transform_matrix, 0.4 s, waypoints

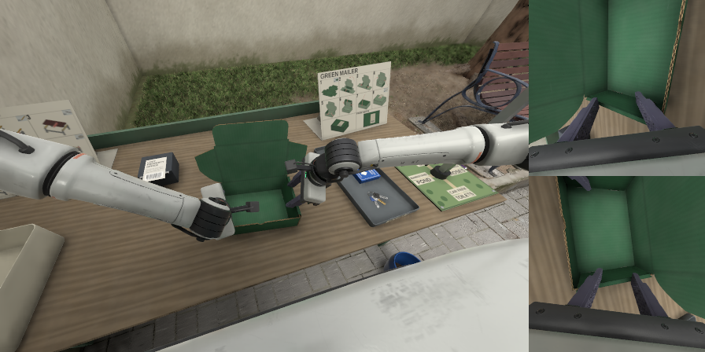R 437 -193 81, 34 18 -92, 89 -37 25, 61. L 466 28 63, 60 -4 -80, -80 -9 -59, 77. Base. Camera 139 -19 570, 62 -17 -76, -26 -96 0
right matrix: 0.301 0.892 0.337 0.437 0.911 -0.374 0.177 -0.193 0.283 0.253 -0.925 0.081; gripper: 0.061
left matrix: 0.050 -0.802 0.595 0.466 -0.995 -0.090 -0.037 0.028 0.083 -0.591 -0.803 0.063; gripper: 0.077
base: 0.000 0.000 0.000

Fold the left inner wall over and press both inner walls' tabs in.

right matrix: 0.304 0.847 0.437 0.436 0.935 -0.354 0.036 -0.196 0.185 0.398 -0.899 0.071; gripper: 0.066
left matrix: 0.081 -0.866 0.494 0.465 -0.983 -0.151 -0.104 0.030 0.165 -0.477 -0.863 0.055; gripper: 0.072
